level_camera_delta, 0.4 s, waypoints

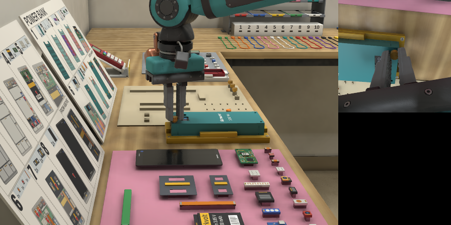R 14 327 986, 0 100 0, -93 0 -36, 12. Camera 1208, 0 31 95, 100 -1 0

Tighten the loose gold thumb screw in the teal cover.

R500499500500624500488
